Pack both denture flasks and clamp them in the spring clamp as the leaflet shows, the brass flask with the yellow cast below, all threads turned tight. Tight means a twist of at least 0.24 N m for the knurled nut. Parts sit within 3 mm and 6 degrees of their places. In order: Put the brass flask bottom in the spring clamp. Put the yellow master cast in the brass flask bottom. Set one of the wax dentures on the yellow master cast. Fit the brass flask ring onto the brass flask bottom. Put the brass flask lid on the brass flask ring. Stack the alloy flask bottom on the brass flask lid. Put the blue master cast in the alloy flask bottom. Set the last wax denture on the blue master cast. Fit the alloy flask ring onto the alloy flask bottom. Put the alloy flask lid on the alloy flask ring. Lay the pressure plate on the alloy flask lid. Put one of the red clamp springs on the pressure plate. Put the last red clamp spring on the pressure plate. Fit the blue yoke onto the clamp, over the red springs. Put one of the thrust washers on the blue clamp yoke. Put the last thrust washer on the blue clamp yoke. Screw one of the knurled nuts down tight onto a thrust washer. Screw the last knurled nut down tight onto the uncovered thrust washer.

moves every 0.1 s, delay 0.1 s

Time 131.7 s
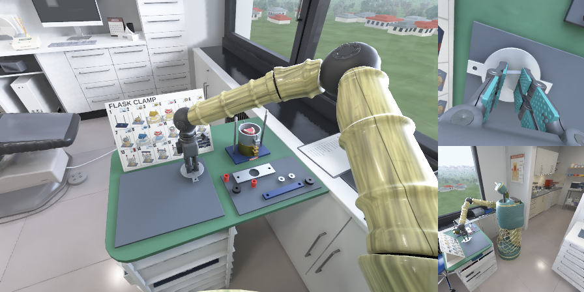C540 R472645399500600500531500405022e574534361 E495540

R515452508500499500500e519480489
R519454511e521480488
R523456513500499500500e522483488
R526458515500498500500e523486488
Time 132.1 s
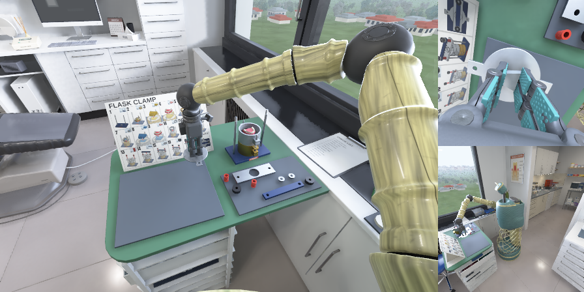C540 R479624403499600500532501405022e583526356 E495540

R530461516e524488488
R532464517500499499500e523489488
R533466518500498499500e522492489
R534468519e522494489
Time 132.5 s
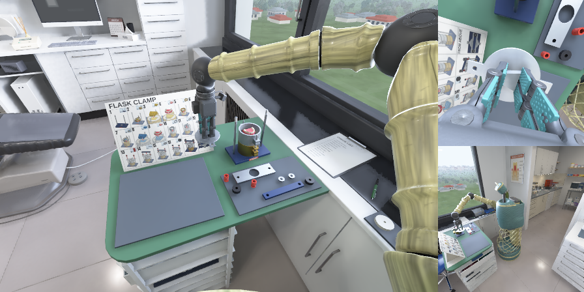C540 R492607410500600501534501406022e594521351 E495540

R537470521500498500500e522495489
R538473521e521497490
R539474522500499499500e519498490
R540479522500498499500e517500492
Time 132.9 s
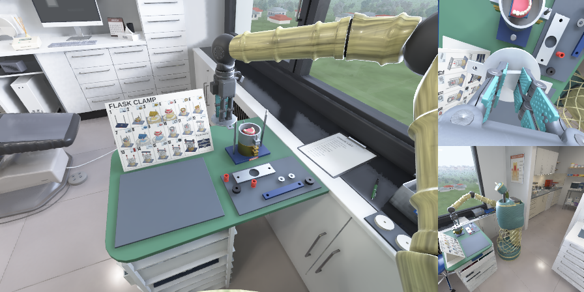C540 R509595419499600500537501407022e604520346 E495540

R541482523e517501492
R542488523500499500500e517504493
R540496522e515506495
R531507517e512508498
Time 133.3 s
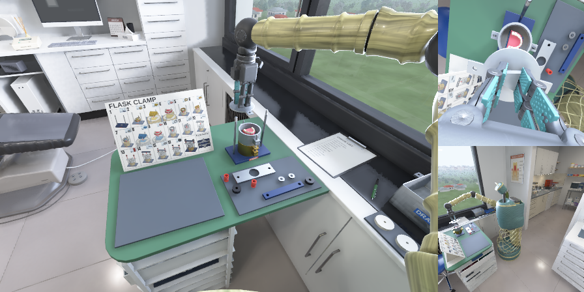C540 R528588429499600500539500408022e612522343 E495540

R519518511e508511501
R509533505e505514504
R502542501e503516506
R499544499e503517506
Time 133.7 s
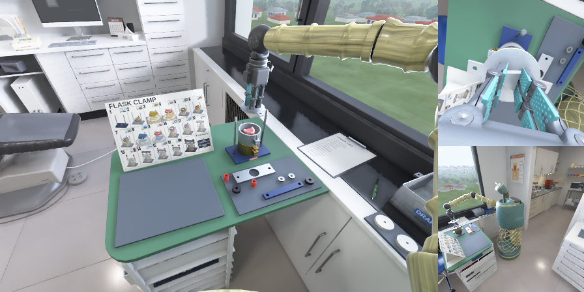C540 R535599434500600500539500408022e614528345 E495540

R499541499e502517506
R499529499
R500517500
R500506500
